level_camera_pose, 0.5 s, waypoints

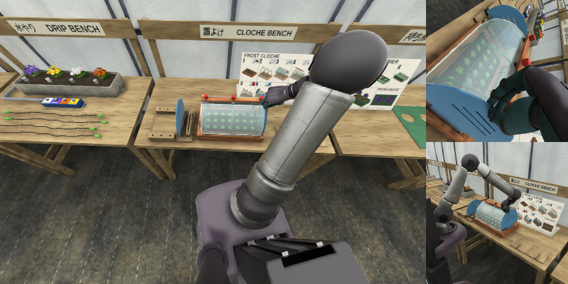R 271 564 540, -1 91 41, -100 0 -1, 0, tips 16 42 123, 24 56 125, 6 56 125, -10 43 56, -22 42 50. Base. Camera 787, 0 86 51, 100 0 0
R568641385499591541400500499000t500500500i500500500m500500500r500500500l500500500 B500500500

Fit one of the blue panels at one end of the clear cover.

R568643385499591541400500499000t502514494i499493497m499491495r500499500
